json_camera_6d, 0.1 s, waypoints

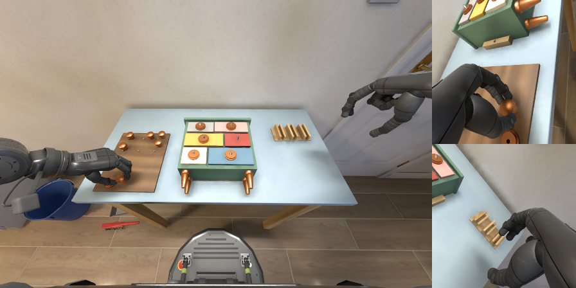R 344 -54 340, 0 60 80, -33 -75 57, 55, tips 15 12 125, 24 81 125, 6 82 125, -10 40 66, -22 39 59. L -298 106 446, 0 60 80, -80 48 -36, 20, tips 15 -28 124, 24 -63 125, 6 -64 125, -9 -40 61, -21 -39 56. Base. Head 0 46. Camera 469, 0 -60 -80
{"right": {"position": [0.344, -0.054, 0.340], "rotation": [-0.944, 0.265, -0.197, -0.330, -0.751, 0.571], "gripper": 0.055, "thumb": [0.015, 0.012, 0.125], "index": [0.024, 0.081, 0.125], "middle": [0.006, 0.082, 0.125], "ring": [-0.010, 0.040, 0.066], "little": [-0.022, 0.039, 0.059]}, "left": {"position": [-0.298, 0.106, 0.446], "rotation": [0.601, 0.637, -0.482, -0.799, 0.482, -0.360], "gripper": 0.020, "thumb": [0.015, -0.028, 0.124], "index": [0.024, -0.063, 0.125], "middle": [0.006, -0.064, 0.125], "ring": [-0.009, -0.040, 0.061], "little": [-0.021, -0.039, 0.056]}, "base": [0.000, 0.000, 0.000], "head": [0.001, 0.800]}

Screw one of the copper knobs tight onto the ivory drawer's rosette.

{"right": {"position": [0.344, -0.054, 0.339], "rotation": [-0.946, 0.261, -0.193, -0.325, -0.756, 0.569], "gripper": 0.055, "thumb": [0.015, 0.011, 0.125], "index": [0.024, 0.081, 0.125], "middle": [0.006, 0.082, 0.125], "ring": [-0.010, 0.040, 0.066], "little": [-0.021, 0.039, 0.059]}, "left": {"position": [-0.283, 0.065, 0.397], "rotation": [0.601, 0.640, -0.479, -0.799, 0.478, -0.365], "gripper": 0.006, "thumb": [0.016, -0.042, 0.121], "index": [0.022, -0.056, 0.123], "middle": [0.006, -0.057, 0.122], "ring": [-0.009, -0.040, 0.058], "little": [-0.021, -0.040, 0.053]}, "base": [0.000, 0.000, 0.000], "head": [0.006, 0.799]}
